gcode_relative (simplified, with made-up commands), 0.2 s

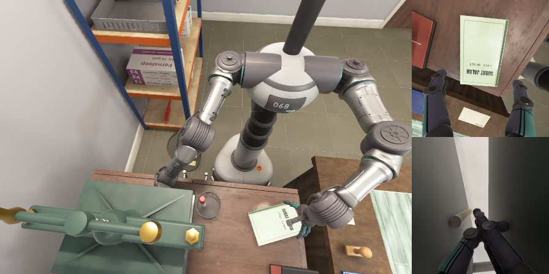R 502 -402 39, 98 -21 4, -4 2 100, 0, tips 0 25 78, 8 -4 100, -8 -4 100. L 433 48 74, 5 -11 -99, -94 -34 -1, 83, tips 0 50 96, 8 -49 97, -8 -49 97. Camera 504 -200 700, -46 -6 -89, -10 99 -1

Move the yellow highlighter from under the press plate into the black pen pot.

T1 G91 G1 X3.5 Y-3.0 Z-3.8 A0.5 B2.5 C0.0 S0.0
T1 M100 (thumb) 0.0 -2.4 1.2
